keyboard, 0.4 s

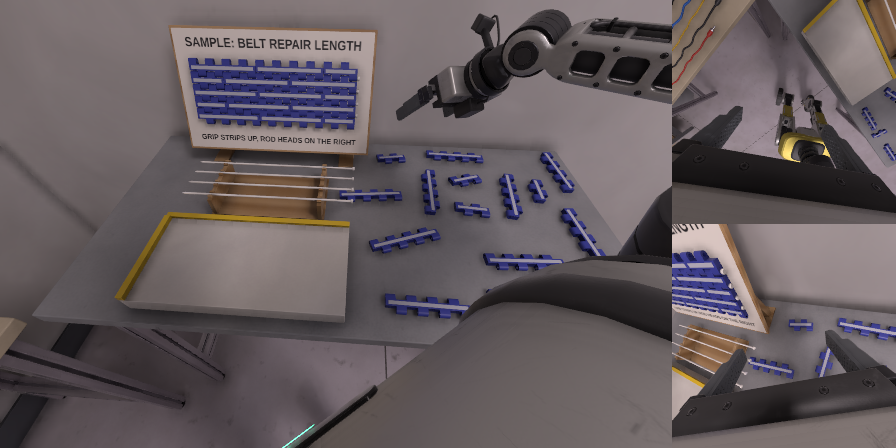R 182 288 524, -38 75 55, 90 17 39, 110. L -293 79 22, 0 100 0, 85 0 53, 110. Base. Head -32 51. Camera 483, 0 78 63, 100 0 0

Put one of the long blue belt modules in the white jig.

R> d95 f52 s28 k14 e18 l9
